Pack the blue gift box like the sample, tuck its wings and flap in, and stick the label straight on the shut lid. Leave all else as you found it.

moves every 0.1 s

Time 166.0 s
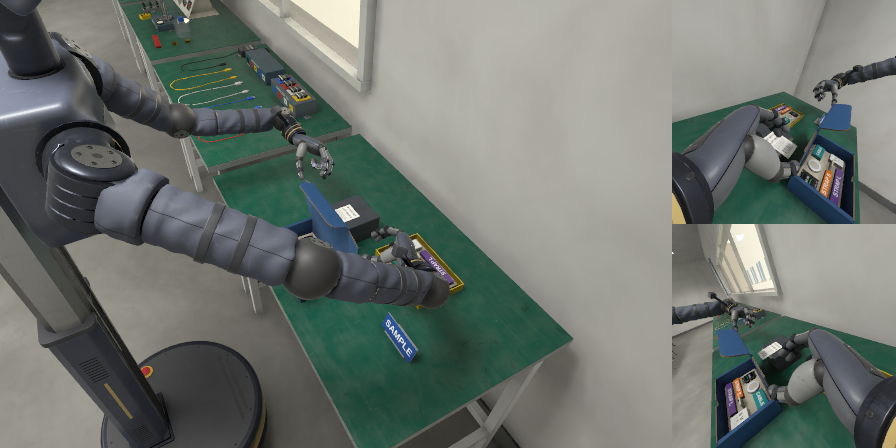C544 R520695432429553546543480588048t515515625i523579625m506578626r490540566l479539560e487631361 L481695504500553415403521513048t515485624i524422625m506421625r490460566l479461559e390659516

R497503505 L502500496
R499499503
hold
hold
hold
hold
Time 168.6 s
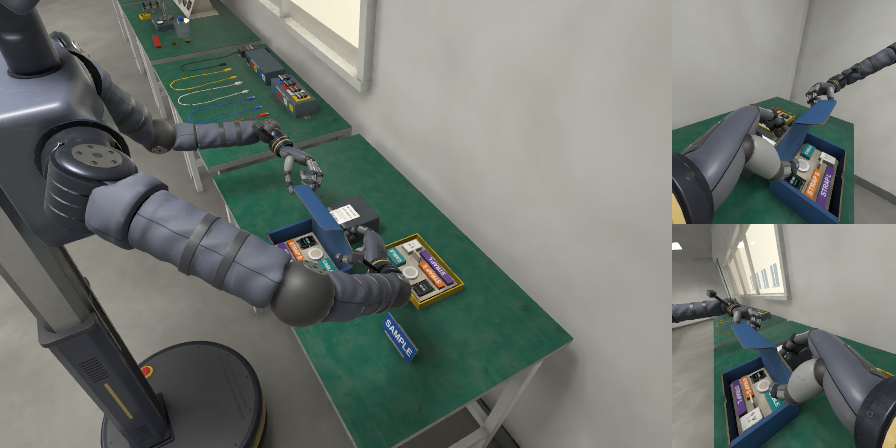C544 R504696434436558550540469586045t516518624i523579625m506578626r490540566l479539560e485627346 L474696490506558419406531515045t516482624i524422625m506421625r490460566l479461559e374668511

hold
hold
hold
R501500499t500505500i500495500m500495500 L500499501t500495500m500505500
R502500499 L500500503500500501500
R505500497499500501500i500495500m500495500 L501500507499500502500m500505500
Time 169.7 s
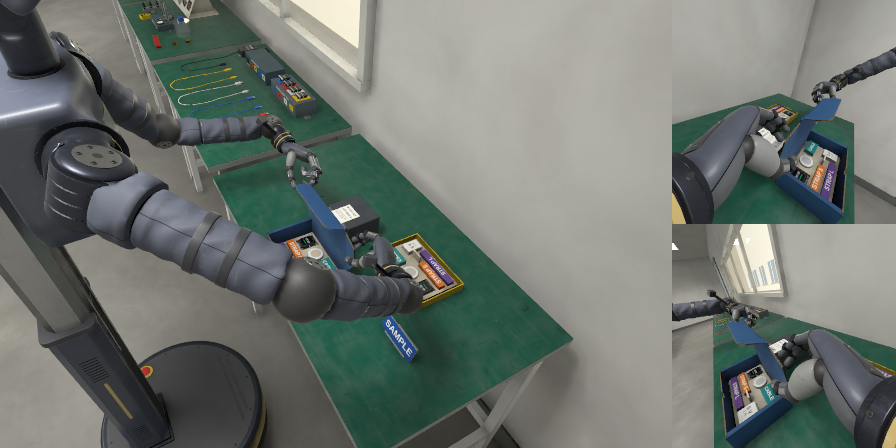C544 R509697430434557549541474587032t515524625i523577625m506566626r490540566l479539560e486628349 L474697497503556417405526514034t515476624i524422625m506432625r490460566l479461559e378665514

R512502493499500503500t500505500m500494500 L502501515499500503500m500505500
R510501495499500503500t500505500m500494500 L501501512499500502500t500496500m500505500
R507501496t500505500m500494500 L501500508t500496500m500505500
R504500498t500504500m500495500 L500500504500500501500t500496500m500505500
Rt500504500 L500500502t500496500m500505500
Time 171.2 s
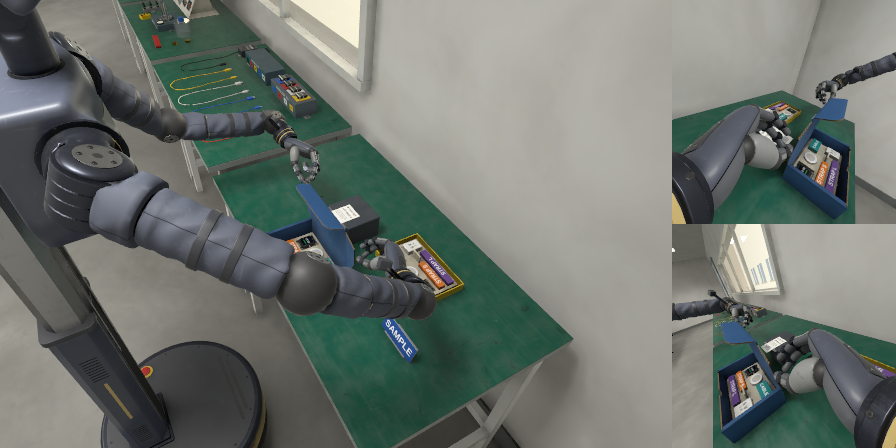C544 R514698428432555548542477588010t515537625i523570625m506556625r490540566l479539560e486630353 L475698503501555416404523514005t516458623i524428625m506447624r490460565l478461559e382662516

Ri500495500
Ri500495500 Li500504500
Ri500495500 Li500506500
Ri500495500 Li500506500
Ri500494500 Li500505500
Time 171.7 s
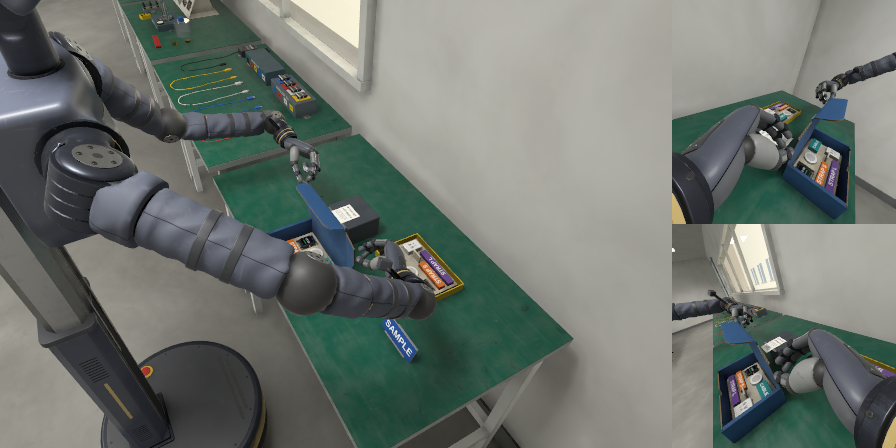C544 R514698428432555548542477588006t515537625i523562626m506556625r490540566l479539560e486630353 L475698503501555416404523514008t515462624i524435626m506444625r490460566l478461560e382662516

Rt500501500i500497500 Lt500502500i500505500m500497500
Rt500499500i501500500m500502501 Lt500512500i500495500m500488500
Rt500492500i500507500m500509501 Lt500516500i500489500m500484500
Rt500486500i500513500m500514500
Rt500486500i500512500m500514500
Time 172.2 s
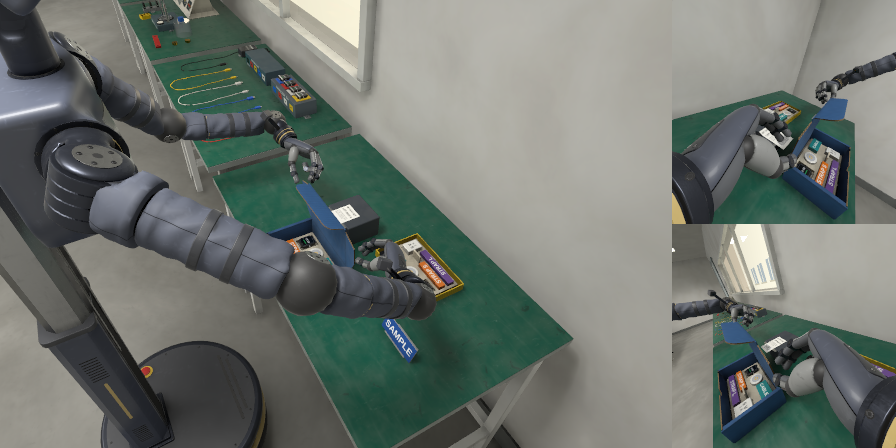C544 R514698428432555548542477588013t515534625i524562626m506561626r490540566l479539560e486630353 L475698503501555416404523514028t515474624i524431626m506431625r490460566l478461560e382662516

Ri500508500 L500500500500500499500
R499500499
R499500499500500499500t500498500
hold
hold
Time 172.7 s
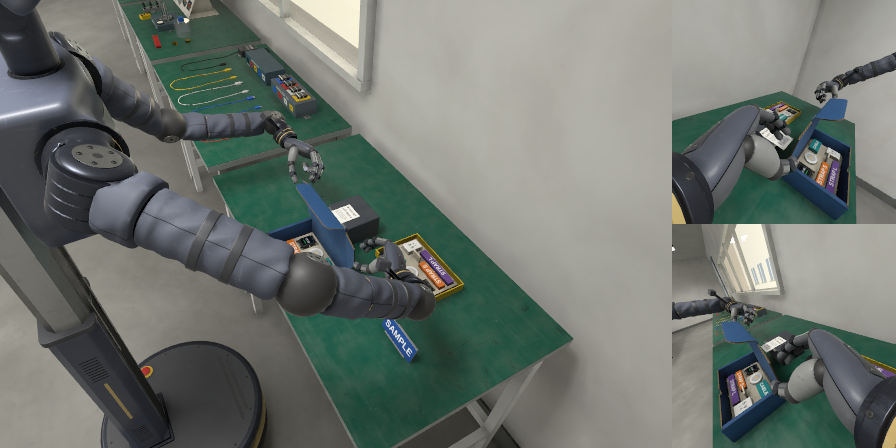C544 R514698427432556548542477588036t515522625i524572626m506573626r490540566l479539560e486630352 L475698503501555416404523514036t515478624i524428626m506428625r490460566l478461560e382662516

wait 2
Rt500502500i500498500m500498500 Lt500499500i500502500
Rt500506500i500494500m500494500 Lt500495500i500506500m500505500
hold
Rt500506500i500494500m500494500 Lt500496500i500506500
Rt500505500i500494500m500494500 Lt500497500i500506500m500505500
Rt500505500i500494500m500494500 Lt500497500i500506500
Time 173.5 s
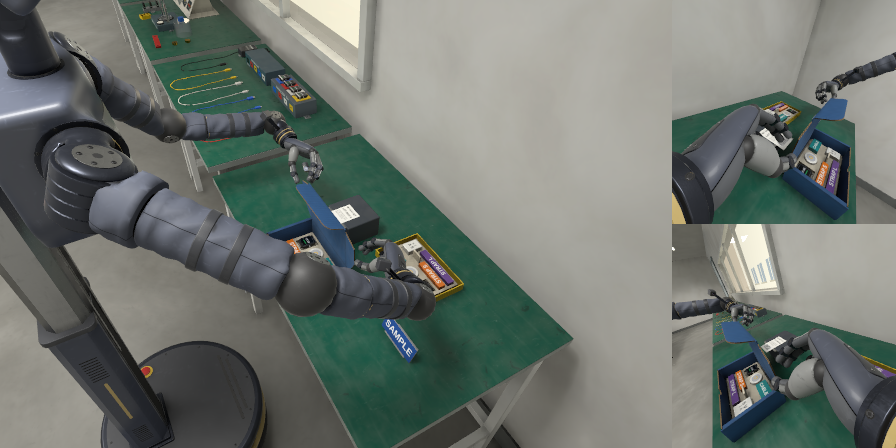C544 R514698427432556548542477588020t515529625i524564626m506565626r490540566l479539560e486630353 L475698503501555416404523514024t515473624i524435626m506433625r490460566l478461560e382662516

Rt500505500i500494500m500494500 Lt500496500i500506500m500505500
Rt500505500i500494500m500494500 Lt500496500i500506500m500505500
Rt500505500 Lt500496500m500505500
Rt500503499i500497499m500498499 Lt500496500m500505500
Rt500507498i499496499m500496498r500500498l500500498 Lt500496500m500505500
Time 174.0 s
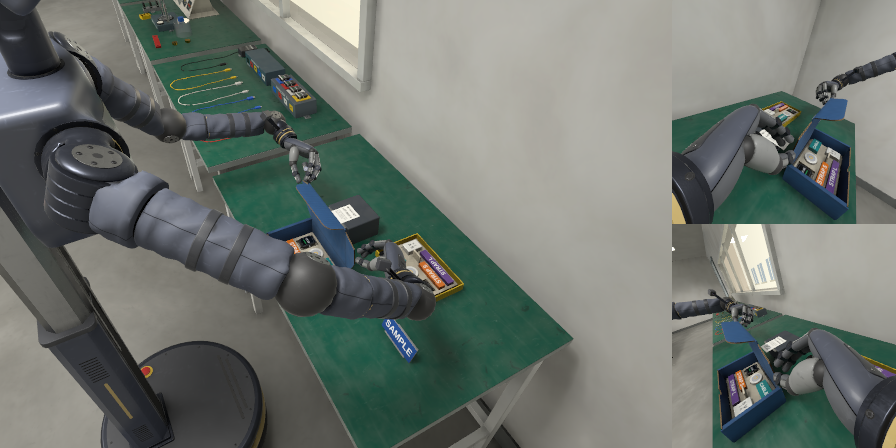C544 R514698427432556548542477588005t515536625i524556626m506557626r490540566l479539560e486630353 L475698503501555416404523514010t515468624i524443626m506441625r490460566l478461560e382662516

Rt500502500i500499500m500499500r500500499l500500499 Lt500496500i500501500m500503500
Lt500498500m501500500
Ri500501500r500500501 Lt500493498i499505498m500503498r500500499l501500499
Ri500501500l501500501 Lt500498500i500500499m500501500r499500500
Lt500494498i500503499m500503499r500500499
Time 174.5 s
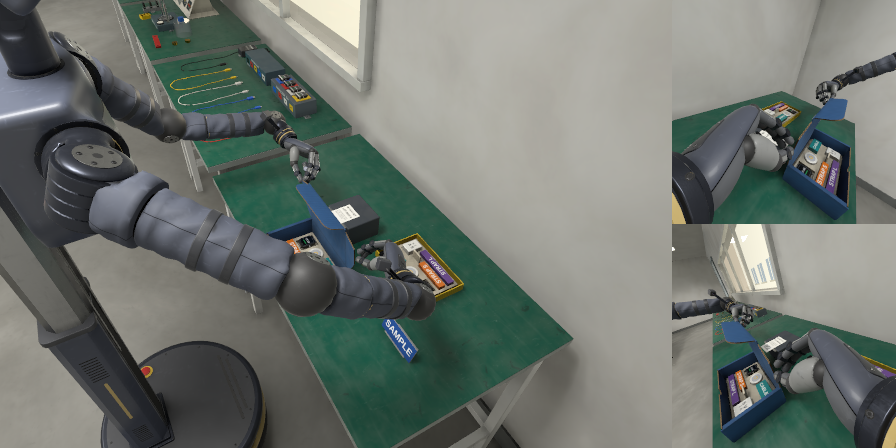C544 R514698427432556548542477588002t515538624i524555625m506556626r490540566l478539559e486630353 L475698503501555416404523514001t515462623i523446625m506445624r490460566l479461560e382662516

Lt501489496i499505498m500505498r500500497l500500497
Lt502485494i498508497m499507496
Lt499505502i500497501m500497501r500500501l500500501
Lm500496502l500500502
Li501497501
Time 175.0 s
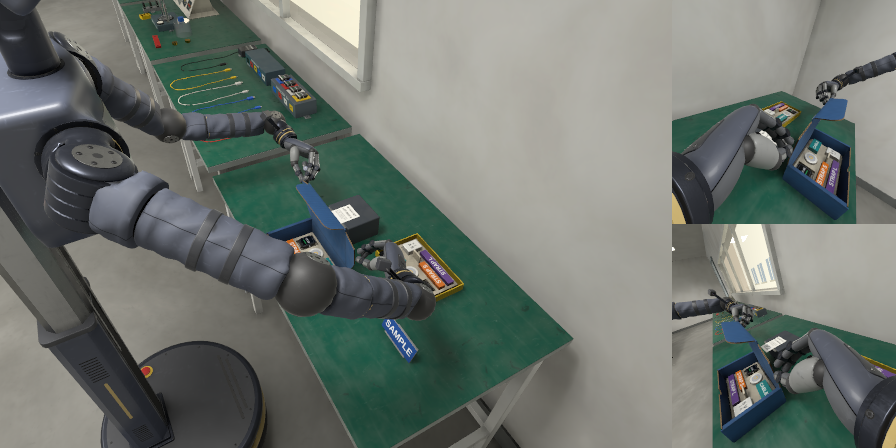C544 R514698427432556548542477588003t515538624i524556625m506556626r490540566l479539560e486630353 L475698503501555416404523514000t515460623i523446625m506445624r490460565l479461559e382662516

hold
hold
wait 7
R499500501 L500500498
R499500502 L500500497
R498500504 L501500496
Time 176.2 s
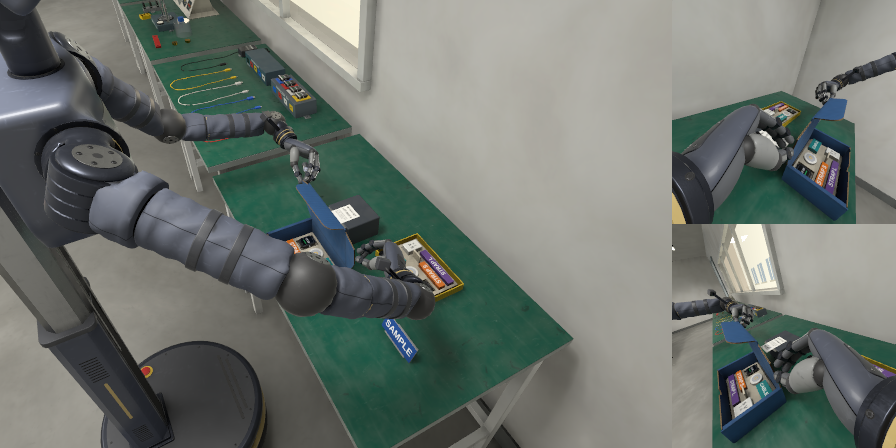C544 R514698428432556548542477588003t515538624i524556625m506556626r490540566l479539560e486630353 L475698502501555416404523514003t514462624i524444625m506444625r490460566l479460559e382663515

R497500505 L502499495
R496499505 L502500494
R497499505 L502500495
R498500504 L502500496
R498500503501500500500 L501499497500500499500
